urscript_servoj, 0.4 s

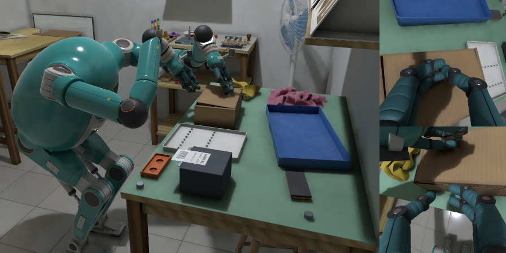R joints 111 42 -35 121 61 -106 167, 526 12 106, 56 34 -76, 24 -94 -24, 22, tips 0 -20 145, 12 19 148, -12 18 147. L joints 108 46 -34 98 63 -88 150, 651 17 100, 53 -41 -74, -19 -91 37, 0, tips 0 5 144, 12 -4 146, -12 -3 145. Torso joints 242. Base. Camera 895 -1217 548, -27 86 -43, 95 30 1
servoj([1.9329, 0.7246, -0.6099, 2.1136, 1.0650, -1.8468, 2.9064]) # right
rq_move(211) # right
set_thumb([0.000, -0.020, 0.145]) # right
set_index([0.012, 0.019, 0.148]) # right
set_middle([-0.012, 0.018, 0.147]) # right
servoj([1.8935, 0.8037, -0.6012, 1.7144, 1.0922, -1.5351, 2.6244]) # left
rq_move(255) # left
set_thumb([0.000, 0.005, 0.144]) # left
set_index([0.012, -0.004, 0.146]) # left
set_middle([-0.012, -0.003, 0.145]) # left
set_torso([0.242])
set_base([0.000, 0.000, 0.0000])

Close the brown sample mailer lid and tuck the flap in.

servoj([2.0192, 0.9708, -0.6571, 2.1652, 1.2287, -1.7816, 2.6995]) # right
rq_move(181) # right
set_thumb([0.000, -0.028, 0.145]) # right
set_index([0.012, 0.027, 0.146]) # right
set_middle([-0.012, 0.026, 0.147]) # right
servoj([1.8687, 0.8034, -0.6086, 1.7243, 1.0818, -1.5218, 2.6259]) # left
set_thumb([0.000, 0.003, 0.144]) # left
set_middle([-0.012, -0.004, 0.146]) # left
